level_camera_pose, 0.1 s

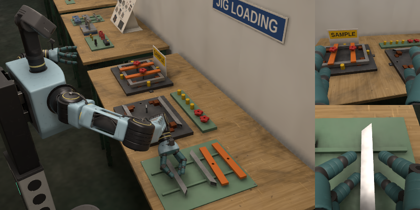R 34 924 945, 27 64 -72, -93 0 -36, 29, tips 19 -22 131, 19 23 131, -19 16 131, -19 -17 132. L -484 699 1645, 97 12 20, 20 -1 -98, 112, tips 19 66 131, 19 -66 131, -19 -66 131, -19 66 131. Base. Camera 966, -2 54 84, 100 4 0
R509731486527564428407500464029t500500500i500500500m500500500r500500500 L379675661597512520520499402112t500500500i500500500m500500500r500500500 B500500500

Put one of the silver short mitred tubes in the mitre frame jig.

Rm500490499r500511497
